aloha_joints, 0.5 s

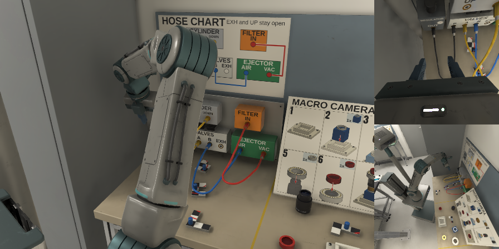R joints -12 31 59 98 -53 58 68, 433 430 1029, 39 13 -91, 36 -93 2, 50. Torso joints 466. Base. Camera -175 -371 1490, 62 65 -43, 71 -70 -4
[-0.208, 0.535, 1.025, 1.702, -0.919, 1.006, 1.186, 0.46, 0.466, 0.000, 0.000, 0.000]

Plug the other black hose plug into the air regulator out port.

[-0.070, 0.378, 1.174, 1.731, -0.661, 1.107, 1.062, 0.46, 0.466, 0.000, 0.000, 0.000]
